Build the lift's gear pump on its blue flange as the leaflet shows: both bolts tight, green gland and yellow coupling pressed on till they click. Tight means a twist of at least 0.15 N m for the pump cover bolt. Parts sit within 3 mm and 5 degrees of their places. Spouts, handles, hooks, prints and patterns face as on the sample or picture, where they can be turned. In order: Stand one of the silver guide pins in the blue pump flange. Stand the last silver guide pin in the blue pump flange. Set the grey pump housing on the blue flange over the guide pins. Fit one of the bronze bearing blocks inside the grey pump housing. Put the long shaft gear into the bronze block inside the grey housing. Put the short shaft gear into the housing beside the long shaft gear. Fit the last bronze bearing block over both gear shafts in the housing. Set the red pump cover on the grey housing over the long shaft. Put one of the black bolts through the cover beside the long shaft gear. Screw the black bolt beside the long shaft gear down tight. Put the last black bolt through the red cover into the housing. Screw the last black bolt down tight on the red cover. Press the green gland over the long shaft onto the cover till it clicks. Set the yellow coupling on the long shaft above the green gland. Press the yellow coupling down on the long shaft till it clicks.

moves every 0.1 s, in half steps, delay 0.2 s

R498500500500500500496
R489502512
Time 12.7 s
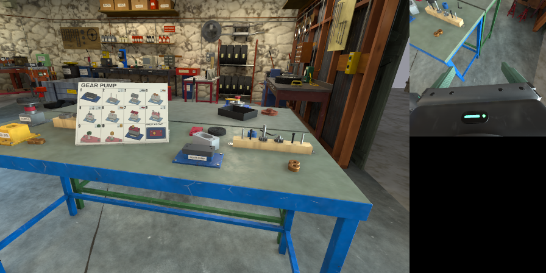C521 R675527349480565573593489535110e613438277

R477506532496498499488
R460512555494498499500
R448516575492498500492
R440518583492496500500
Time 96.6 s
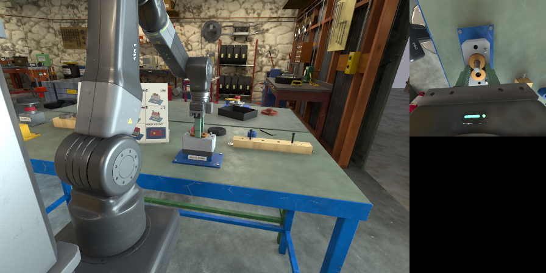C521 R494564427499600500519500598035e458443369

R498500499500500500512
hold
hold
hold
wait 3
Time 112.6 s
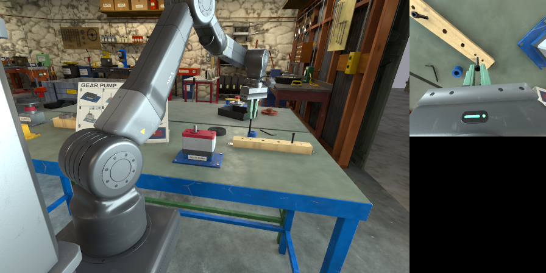C521 R547553460500600500418500442012e487465398

R422478461500430500500
R422482461500428500500
R422482461500428500500
R422480462500428500500
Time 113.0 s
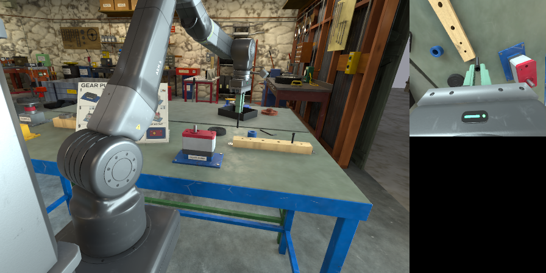C521 R531547453500600500457500410012e477454388

R422480462500428500500
R422482461500428500500
R422482461499428502500
R422480461499428502500
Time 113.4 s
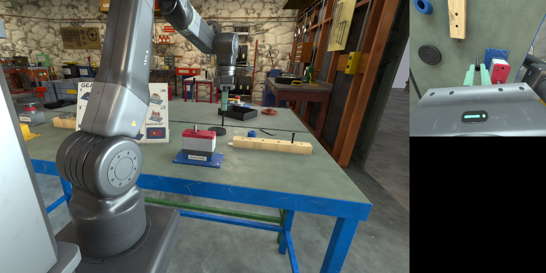C521 R515543445500600500509500400012e466447377

R422480461500428500500
R422482461500428500500
R424484463500430500500
R427488464500432500500
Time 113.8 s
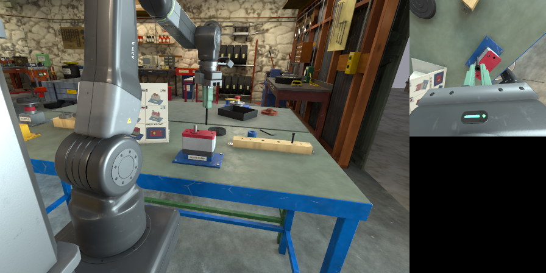C521 R498539437500600501559500419012e457442365

R433496466499438502500
R453514477499458502500
R476530488500478500500
R492524498500492500500
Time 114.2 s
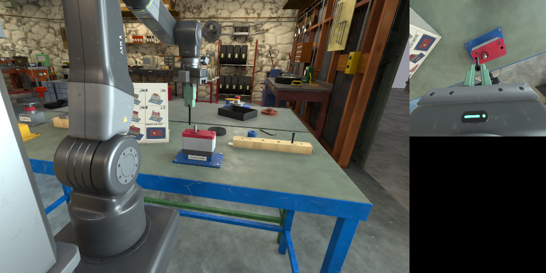C521 R484538429500600500589500455012e451439353

hold
hold
hold
R501500498
hold
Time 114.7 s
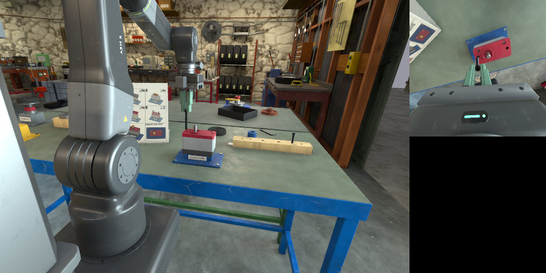C521 R482542429500600500592500460012e451439353

R503506499
R504514499
R504520499
R501524498
R499538497
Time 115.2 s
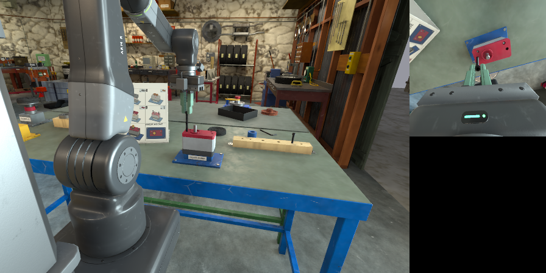C521 R483544429500600500592500460012e451439354

R499550497
R500552500
R500546500
R501534498
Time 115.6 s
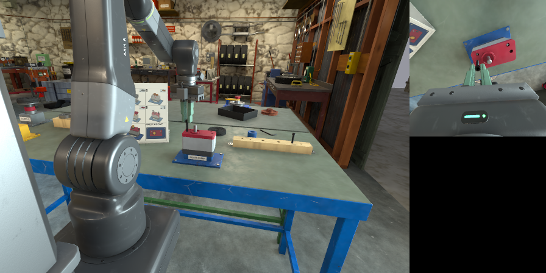C521 R483553428500600500592500460012e452440359

R499520497
R501508498
hold
hold
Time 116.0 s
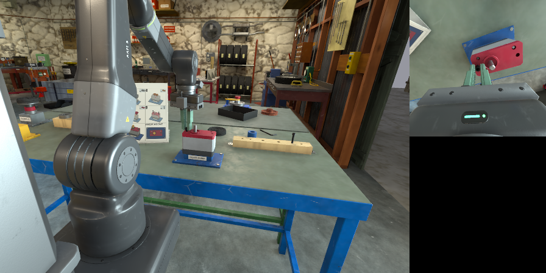C521 R482559429500600500592500460011e453441364

R503504497498546499500
R503504497498592499500
R503504497500612500500
R503504497500614500500
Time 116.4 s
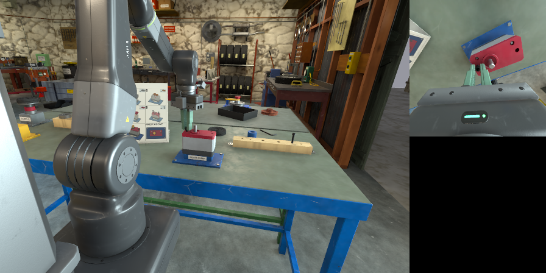C521 R482559429500600500581500441011e453441364

R503504497500614500500
R503504497498614499500
R503504499498614499500
R503504499500616500500
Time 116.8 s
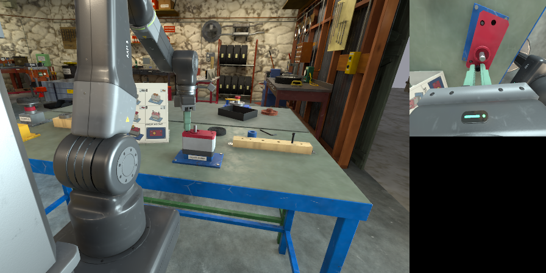C521 R482559429500600501511501401011e453441364

R503504499500616500500
R503504499500614500500
R503504499500614500500
R503504499500614500500
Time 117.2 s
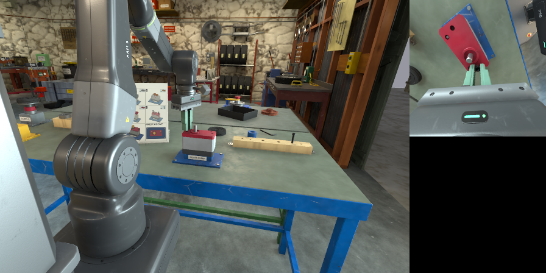C521 R482559429500600500433500425011e453441364

R503504499500614500500
R503504499499614502500
R503502499499616502500
R503502499500616500500
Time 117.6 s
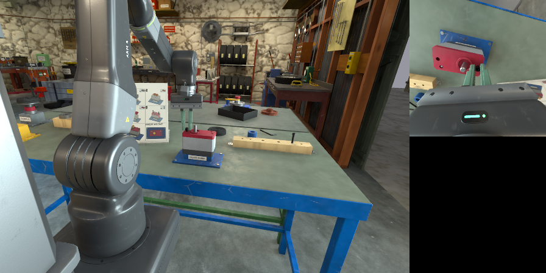C521 R482559429500600500400500499011e453441364

R504502499500614500500
R504502499500614500500
R504502499500614500500
R504502499500614500500
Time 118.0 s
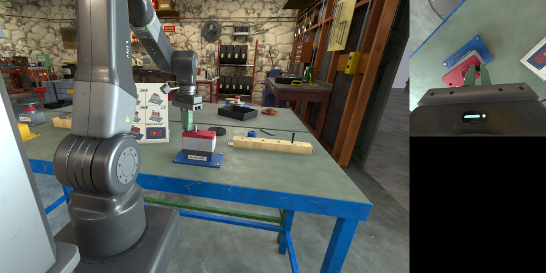C521 R482559429500600500432499573011e453441364

R504502499498614499500
R504502499498616499500
R505502497500616500500
R505502497501614498500
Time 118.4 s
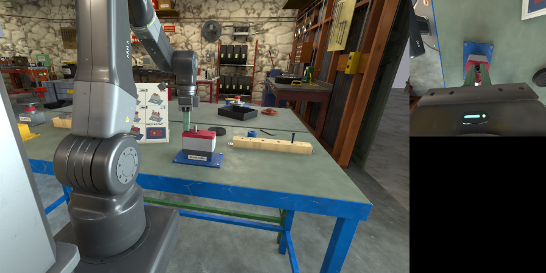C521 R482559429499600500509500600011e453441364

R505502497498614499500
R505502497498614499500
R503502497498614499500
R503502497498606499510
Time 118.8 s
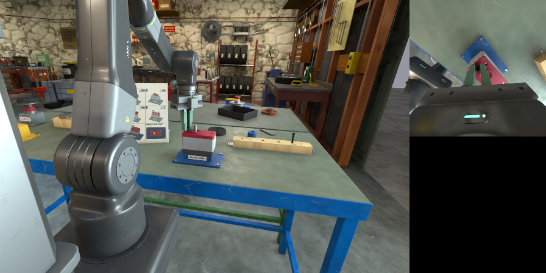C521 R482559429499600500580500560011e453441364

R503502497498568499507
R503502497498526499500
hold
hold
